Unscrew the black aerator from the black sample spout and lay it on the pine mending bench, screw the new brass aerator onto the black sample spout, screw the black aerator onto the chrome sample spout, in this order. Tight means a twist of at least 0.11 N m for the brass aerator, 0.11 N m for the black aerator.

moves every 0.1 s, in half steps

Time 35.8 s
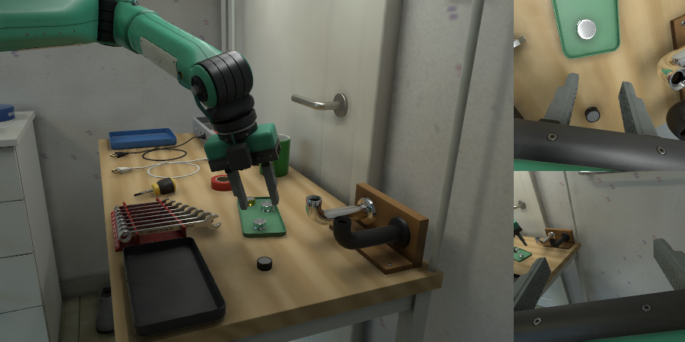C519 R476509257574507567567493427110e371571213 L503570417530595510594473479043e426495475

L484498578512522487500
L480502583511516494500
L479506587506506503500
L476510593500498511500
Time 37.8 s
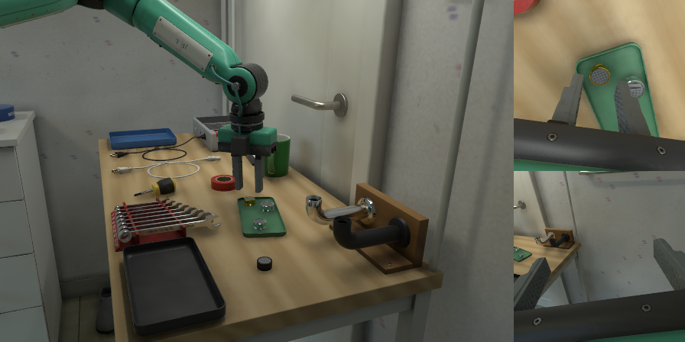C519 R476509257574507567567493427110e371571213 L498578455505600502593497462034e418476476

L501524501495516509500
L499520501497516503500
L497516500500512500500
L496510499500506500500
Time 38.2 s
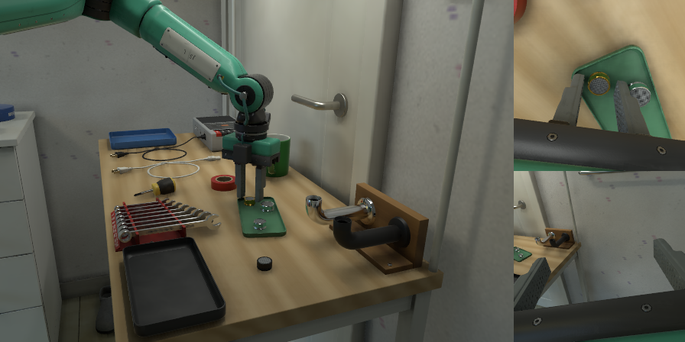C519 R476509257574507567567493427110e371571213 L498584455500600500588500452032e420481476

hold
hold
L499498499501500499467
hold
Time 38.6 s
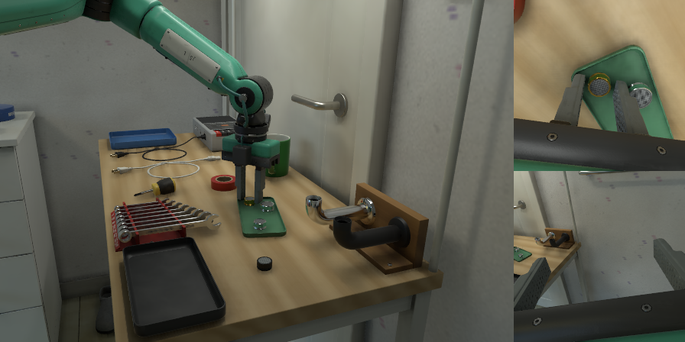C519 R476509257574507567567493427110e371571213 L498584455500600500588500452031e421482476

hold
hold
L497496500
L501482496503500497500
L507462490505500491500
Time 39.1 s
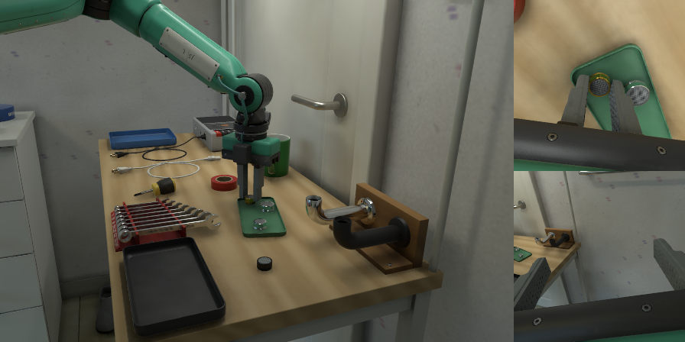C519 R476509257574507567567493427110e371571213 L498583455501600501588500452023e420481476

L516440477507496484500
L528426461506492479500
L539426443506486476500
L547436432503480473500
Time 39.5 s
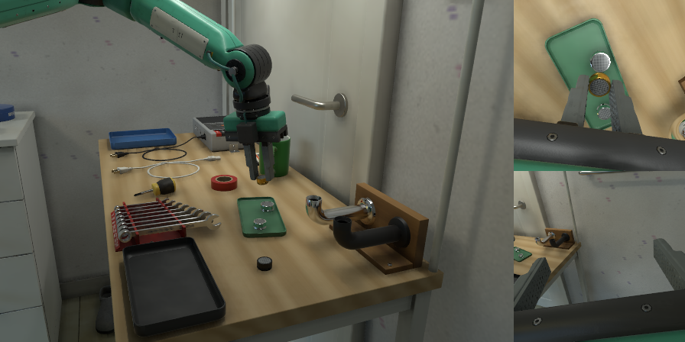C519 R475509257574507567567493427110e371571213 L506568445517598506590487458023e418475475

L550444426500478470500e511530502
L551444425500478470500
L550448423499474475500
L550458423498468482500
